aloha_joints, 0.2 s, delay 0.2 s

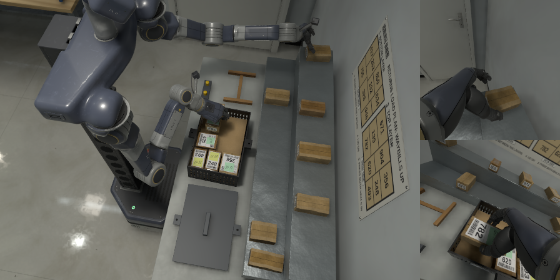R joints -2 15 -64 111 -17 -91 72, 343 89 157, 1 26 -97, 100 -5 0, 55, tips 16 12 125, 24 82 125, 6 82 125, -10 42 56, -22 41 51. L joints 34 60 -44 54 -6 -72 114, 706 476 252, 65 6 -76, 11 -99 1, 85, tips 15 3 124, 24 -96 125, 6 -96 126, -10 -40 66, -21 -39 60. Torso joints 653. Base. Camera 448 -649 1312, -8 47 -88, 98 18 0
[0.599, 1.038, -0.771, 0.936, -0.099, -1.249, 1.991, 0.88, 0.015, 0.003, 0.124, 0.024, -0.096, 0.125, 0.006, -0.096, 0.126, -0.010, -0.040, 0.066, -0.021, -0.039, 0.060, -0.042, 0.264, -1.117, 1.933, -0.294, -1.597, 1.258, 0.57, 0.016, 0.012, 0.125, 0.024, 0.082, 0.125, 0.006, 0.082, 0.125, -0.010, 0.042, 0.056, -0.022, 0.041, 0.051, 0.653, 0.000, 0.000, 0.000]

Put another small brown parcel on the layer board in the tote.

[0.583, 1.049, -0.773, 0.892, -0.110, -1.234, 2.004, 0.89, 0.015, 0.003, 0.125, 0.024, -0.096, 0.125, 0.006, -0.097, 0.126, -0.010, -0.040, 0.066, -0.022, -0.039, 0.059, -0.043, 0.265, -1.116, 1.934, -0.293, -1.598, 1.258, 0.42, 0.016, 0.023, 0.124, 0.023, 0.076, 0.125, 0.006, 0.075, 0.124, -0.011, 0.042, 0.056, -0.021, 0.041, 0.051, 0.653, 0.000, 0.000, 0.000]
